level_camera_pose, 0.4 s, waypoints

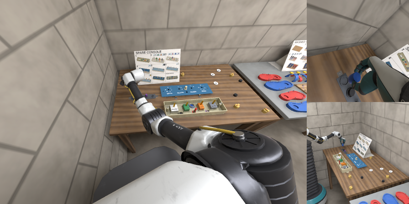R -166 591 588, 0 100 1, -56 0 83, 26, tips 15 26 124, 24 66 125, 6 67 125, -10 42 56, -22 41 51. Base. Head -25 52. Camera 704, 0 79 61, 100 0 0
R458648397500600501444500583026t500500500i500500500m500500500r500500500l500500500 B500500500 E500500

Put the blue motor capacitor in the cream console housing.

R479642393500600500472500596011t501508498i500496499m500497499r500499501l501499500 B500500501 E505496
